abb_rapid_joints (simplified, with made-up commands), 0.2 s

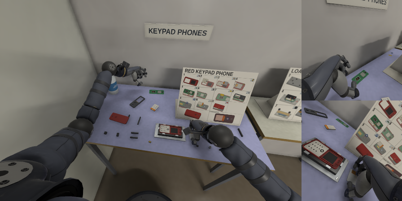R joints 29 33 -48 122 22 -82 49, 470 -91 1, -2 10 -100, 98 20 0, 28, tips 16 17 107, 16 77 107, 6 43 74, -10 40 66, -21 39 60. L joints 42 26 -8 75 63 -67 3, 690 231 122, 10 -59 -80, -97 13 -22, 28, tips 16 -17 107, 16 -77 108, 6 -44 74, -10 -40 66, -22 -39 60. Torso joints 638. Base. Head 17 45. Camera 128 23 552, 67 20 -71, 28 -96 0
T_ROB_R: MoveAbsJ [28.6,33.5,-47.8,121.9,22.3,-82.1,48.5], v10, fine, tool0;
T_ROB_R: g_MoveTo 27.8;
T_ROB_R: Set_thumb [16.1,17.1,107.0];
T_ROB_R: Set_index [16.4,76.8,107.4];
T_ROB_R: Set_middle [6.4,43.1,73.8];
T_ROB_R: Set_ring [-9.6,39.8,66.2];
T_ROB_R: Set_little [-21.3,39.1,59.7];
T_ROB_L: MoveAbsJ [42.0,25.9,-8.2,75.4,63.5,-67.0,2.5], v10, fine, tool0;
T_ROB_L: g_MoveTo 28.4;
T_ROB_L: Set_thumb [16.3,-16.7,106.8];
T_ROB_L: Set_index [16.1,-76.6,107.7];
T_ROB_L: Set_middle [6.2,-43.5,74.1];
T_ROB_L: Set_ring [-10.0,-39.9,66.1];
T_ROB_L: Set_little [-21.5,-39.2,59.6];
Set_torso [637.6];
Set_base [0.0,0.0,0.0];
Set_head [16.5,45.4];

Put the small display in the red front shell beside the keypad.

T_ROB_R: MoveAbsJ [27.9,33.5,-48.1,121.2,21.5,-80.9,48.5], v40, fine, tool0;
T_ROB_R: g_MoveTo 28.0;
T_ROB_R: Set_thumb [16.1,17.0,107.0];
T_ROB_R: Set_index [16.4,76.9,107.4];
T_ROB_R: Set_middle [6.4,43.1,73.1];
T_ROB_R: Set_ring [-9.7,39.8,65.4];
T_ROB_R: Set_little [-21.1,39.2,59.7];
T_ROB_L: MoveAbsJ [42.1,25.9,-8.2,75.2,63.5,-67.0,2.4], v10, fine, tool0;
T_ROB_L: g_MoveTo 28.0;
T_ROB_L: Set_index [15.6,-76.3,107.8];
T_ROB_L: Set_middle [6.3,-43.7,73.7];
T_ROB_L: Set_ring [-10.1,-39.8,65.6];
T_ROB_L: Set_little [-20.7,-39.4,58.9];
